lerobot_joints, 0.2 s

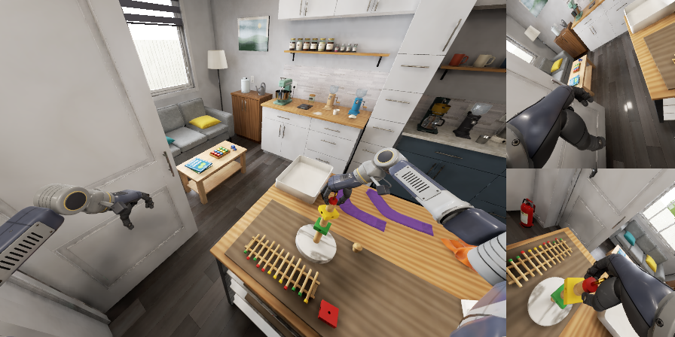R joints 53 81 -83 56 113 -78 -72, 569 -312 1201, 0 -1 -100, 32 95 -1, 23, tips 14 28 124, 24 65 126, 6 65 125, -10 40 64, -21 39 58. L joints 84 75 -83 95 75 -61 -3, 496 401 1212, 2 3 -100, -98 20 -1, 74, tips 15 -2 124, 24 -91 125, 7 -91 126, -10 -40 66, -21 -39 60. Torso joints 831. Base. Head 0 37. Camera 122 1 1706, 79 0 -61, 0 -100 0
{"right_j1.pos": 52.5, "right_j2.pos": 81.2, "right_j3.pos": -83.2, "right_j4.pos": 55.9, "right_j5.pos": 113.3, "right_j6.pos": -77.7, "right_j7.pos": -72.0, "right_grip.pos": 24, "right_thumb_x.pos": 14.0, "right_thumb_y.pos": 27.6, "right_thumb_z.pos": 124.4, "right_index_x.pos": 24.3, "right_index_y.pos": 65.5, "right_index_z.pos": 125.9, "right_middle_x.pos": 6.4, "right_middle_y.pos": 65.2, "right_middle_z.pos": 125.4, "right_ring_x.pos": -9.8, "right_ring_y.pos": 40.1, "right_ring_z.pos": 64.3, "right_little_x.pos": -21.5, "right_little_y.pos": 39.2, "right_little_z.pos": 58.0, "left_j1.pos": 83.8, "left_j2.pos": 74.7, "left_j3.pos": -82.6, "left_j4.pos": 95.3, "left_j5.pos": 75.2, "left_j6.pos": -60.6, "left_j7.pos": -2.9, "left_grip.pos": 77, "left_thumb_x.pos": 15.1, "left_thumb_y.pos": -1.9, "left_thumb_z.pos": 124.2, "left_index_x.pos": 24.3, "left_index_y.pos": -91.4, "left_index_z.pos": 125.3, "left_middle_x.pos": 6.7, "left_middle_y.pos": -91.1, "left_middle_z.pos": 125.5, "left_ring_x.pos": -9.5, "left_ring_y.pos": -39.9, "left_ring_z.pos": 65.8, "left_little_x.pos": -21.4, "left_little_y.pos": -38.9, "left_little_z.pos": 59.7, "t1.pos": 830.9, "forward.pos": 0.0, "left.pos": 0.0, "turn_left.pos": 0.0, "pan.pos": 0.0, "tilt.pos": 37.2}

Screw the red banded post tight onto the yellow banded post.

{"right_j1.pos": 61.0, "right_j2.pos": 82.9, "right_j3.pos": -89.0, "right_j4.pos": 72.1, "right_j5.pos": 106.1, "right_j6.pos": -59.3, "right_j7.pos": -41.9, "right_grip.pos": 8, "right_thumb_x.pos": 16.6, "right_thumb_y.pos": 44.4, "right_thumb_z.pos": 119.8, "right_index_x.pos": 22.3, "right_index_y.pos": 55.5, "right_index_z.pos": 122.9, "right_middle_x.pos": 5.5, "right_middle_y.pos": 58.9, "right_middle_z.pos": 123.0, "right_ring_x.pos": -9.8, "right_ring_y.pos": 40.1, "right_ring_z.pos": 61.3, "right_little_x.pos": -20.5, "right_little_y.pos": 40.2, "right_little_z.pos": 55.0, "left_j1.pos": 83.7, "left_j2.pos": 74.7, "left_j3.pos": -82.6, "left_j4.pos": 95.1, "left_j5.pos": 75.2, "left_j6.pos": -60.6, "left_j7.pos": -3.0, "left_grip.pos": 77, "left_thumb_x.pos": 15.2, "left_thumb_y.pos": -1.5, "left_thumb_z.pos": 124.2, "left_index_x.pos": 24.2, "left_index_y.pos": -91.6, "left_index_z.pos": 125.3, "left_middle_x.pos": 6.6, "left_middle_y.pos": -91.3, "left_middle_z.pos": 125.5, "left_ring_x.pos": -9.6, "left_ring_y.pos": -39.8, "left_ring_z.pos": 65.8, "left_little_x.pos": -21.6, "left_little_y.pos": -38.9, "left_little_z.pos": 59.3, "t1.pos": 831.1, "forward.pos": 0.0, "left.pos": -0.1, "turn_left.pos": 0.0, "pan.pos": 0.1, "tilt.pos": 37.3}
